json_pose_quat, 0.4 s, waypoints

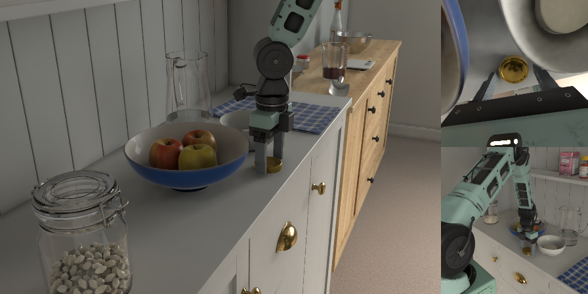R 696 70 18, 0 0 -100, -6 -100 0, 76. Camera 383 913 434, 42 -82 -39, -89 -45 -2
{"arm": {"position": [0.696, 0.070, 0.018], "rotation": [0.000, 0.999, -0.032, 0.000], "gripper": 0.076}}

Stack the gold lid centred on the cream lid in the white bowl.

{"arm": {"rotation": [0.000, 0.999, -0.033, 0.002], "gripper": 0.057}}
